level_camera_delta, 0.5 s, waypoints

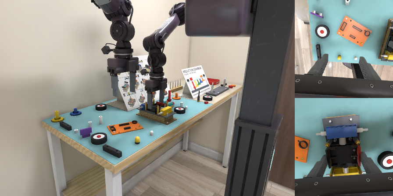R 43 295 870, 0 100 0, 65 0 76, 75. L -83 182 686, 0 100 0, 65 0 76, 73. Base. Camera 364, 0 29 96, 100 -1 0

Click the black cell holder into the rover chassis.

R501502501500502500489 L500500499501500500500 B500500500
